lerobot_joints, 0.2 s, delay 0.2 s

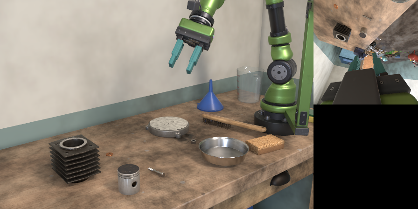R joints 23 9 73 101 -16 44 135, 329 357 305, 35 52 -78, -94 20 -29, 40. Camera 250 1325 509, 14 -94 -31, -99 -14 -2
{"j1.pos": 23.1, "j2.pos": 8.7, "j3.pos": 73.4, "j4.pos": 101.4, "j5.pos": -15.8, "j6.pos": 43.5, "j7.pos": 134.9, "grip.pos": 43}

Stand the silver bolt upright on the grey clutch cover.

{"j1.pos": 12.9, "j2.pos": 30.3, "j3.pos": 67.7, "j4.pos": 96.7, "j5.pos": -25.3, "j6.pos": 45.8, "j7.pos": 120.3, "grip.pos": 43}
